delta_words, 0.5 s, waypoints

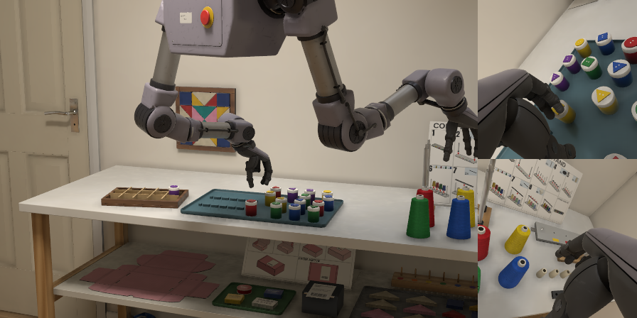R 588 347 1753, 0 100 0, 79 0 61, 96, tips 15 -12 123, 26 105 124, 5 106 125, -16 106 122, -40 102 103. L 62 513 2130, 0 100 0, -73 0 -68, 44, tips 15 -17 124, 23 -76 126, 5 -77 125, -11 -40 66, -27 -38 59. Base. Camera 610, 0 20 98, 100 0 0

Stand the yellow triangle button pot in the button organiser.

R right 0 tipaway 0 L right 73 down 16 near 29 cw 13 close 1t500501500i500500500m500500500r500500500l500500500 B500500500
